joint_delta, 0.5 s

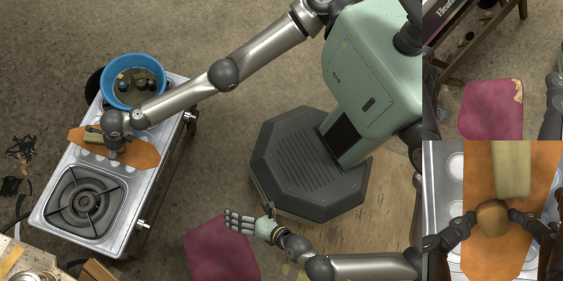R joints 54 1 -4 34 16 -78 110, 768 -281 536, 16 -11 -98, -55 -83 0, 34, tips 0 -27 145, 23 78 145, 0 25 146, -23 77 145. L joints 4 42 -16 112 -64 -10 95, 454 120 559, 24 -72 -65, -93 3 -38, 126, tips 0 76 145, 23 -74 147, 0 -74 147, -23 -74 147. Torso joints 473. Camera 665 235 1703, -17 -32 -93, -91 42 2

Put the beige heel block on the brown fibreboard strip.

R502499502490498510501486t500505499i500499500m500492498r500500500
